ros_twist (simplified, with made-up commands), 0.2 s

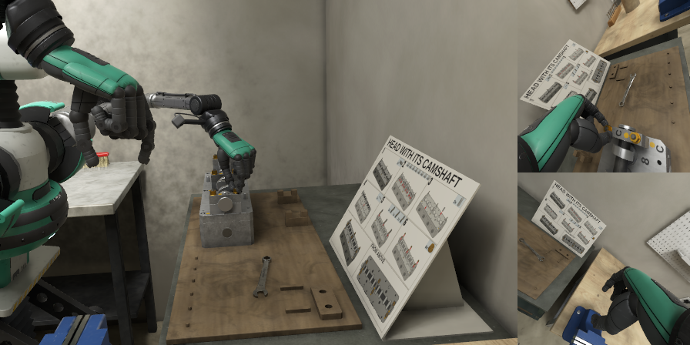R 348 -346 1215, 0 0 -100, 100 1 0, 30, tips 15 16 125, 15 78 126, 6 44 74, -10 40 66, -22 39 59. L 491 177 1009, 3 -3 -100, -66 75 -4, 1, tips 15 -35 124, 16 -58 125, 6 -44 65, -10 -41 57, -21 -41 52. Base. Camera 492 -945 1341, 5 97 -26, 100 -6 -5

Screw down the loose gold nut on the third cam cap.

right_twist: {linear: {x: 0.000, y: 0.000, z: 0.000}, angular: {x: 0.00, y: 0.00, z: 0.00}}
right_gripper: {position: 0.030}
right_thumb: {thumb_x: 0.000, thumb_y: 0.000, thumb_z: 0.000}
right_index: {index_x: 0.000, index_y: 0.000, index_z: 0.000}
right_middle: {middle_x: 0.000, middle_y: 0.000, middle_z: 0.000}
right_ring: {ring_x: 0.000, ring_y: 0.000, ring_z: 0.000}
right_little: {little_x: 0.000, little_y: 0.000, little_z: 0.000}
left_twist: {linear: {x: -0.002, y: -0.003, z: 0.000}, angular: {x: -0.02, y: 0.00, z: -1.85}}
left_gripper: {position: 0.000}
left_thumb: {thumb_x: 0.000, thumb_y: 0.000, thumb_z: 0.000}
left_index: {index_x: 0.000, index_y: 0.000, index_z: 0.000}
left_middle: {middle_x: 0.000, middle_y: -0.006, middle_z: -0.007}
left_ring: {ring_x: -0.005, ring_y: -0.004, ring_z: -0.002}
left_little: {little_x: -0.002, little_y: -0.002, little_z: -0.005}
cmd_vel: {linear: {x: 0.000, y: 0.000}, angular: {z: 0.00}}
